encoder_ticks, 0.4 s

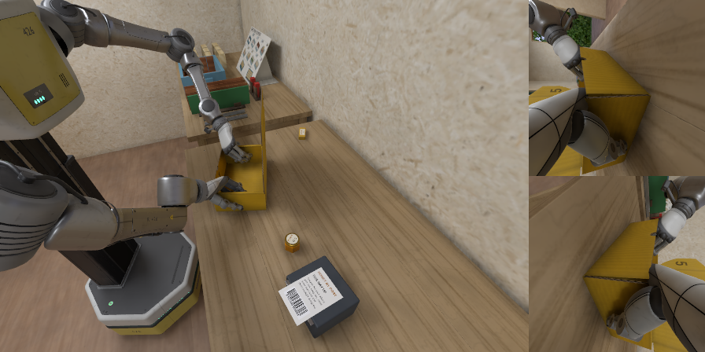R joints 64 50 -114 98 -37 -30 62, 607 -125 29, 72 -10 -69, 7 99 -7, 3, tips 17 41 133, 24 61 133, 5 61 134, -12 61 131. L joints 52 53 -97 95 -38 -15 50, 615 126 30, 71 1 -70, 2 100 4, 7, tips 17 -41 133, 24 -63 134, 6 -64 134, -11 -64 130. Torso joints 823. Base. Camera 718 -643 614, -4 74 -67, 100 0 -6
2776,2614,751,3165,1623,1712,2751,3,17,41,133,24,61,133,5,61,134,-12,61,131,2644,2645,944,3129,1619,1874,2616,7,17,-41,133,24,-63,134,6,-64,134,-11,-64,130,823,0,0,2048

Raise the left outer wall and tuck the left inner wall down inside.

2769,2610,754,3158,1615,1709,2752,0,21,76,115,22,47,127,5,51,130,-11,57,129,2583,2636,1007,3110,1549,1877,2606,0,17,-50,130,24,-62,134,6,-63,134,-11,-65,131,821,0,0,2048
